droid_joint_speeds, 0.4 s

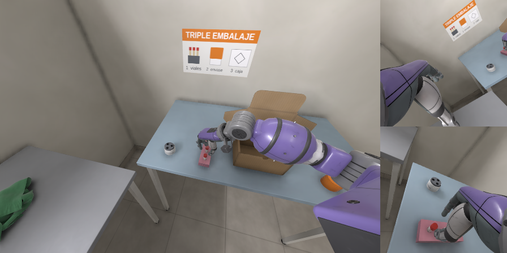R joints 48 58 -41 120 53 -61 15, 447 -188 81, 1 0 -100, 84 55 0, 20, tips 15 22 124, 16 70 126, 6 43 75, -10 40 67. L joints 71 111 -40 121 123 -45 -19, 389 347 353, 22 -12 -97, -84 48 -26, 96, tips 15 12 123, 21 -106 124, 4 -106 125, -13 -107 122. Torso joints 483. Base. Camera 139 -25 530, 71 -22 -67, -29 -96 0

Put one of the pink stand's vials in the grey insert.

[0.00, 0.03, 0.01, -0.01, 0.06, 0.02, -0.06, 0.83, -0.001, 0.012, -0.002, 0.000, -0.008, -0.002, 0.002, 0.000, -0.002, 0.000, 0.000, -0.003, 0.00, 0.00, 0.00, 0.00, 0.00, 0.00, 0.00, 0.00, 0.000, 0.000, 0.000, 0.000, 0.000, 0.000, 0.000, 0.000, 0.000, 0.000, 0.000, 0.000, 0.000, 0.000, 0.000, 0.000]
